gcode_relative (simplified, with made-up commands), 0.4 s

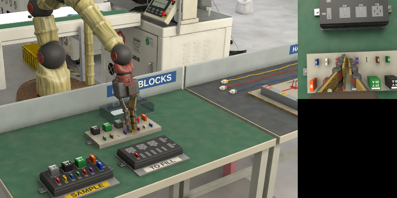R 568 206 44, 24 6 -97, 23 -97 0, 4. Base. Camera 2072 -308 848, -85 33 -40, 35 93 2

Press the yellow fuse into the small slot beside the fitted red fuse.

G91 G1 X23.7 Y-3.2 Z36.1 A0.0 B0.0 C0.0 S0.0
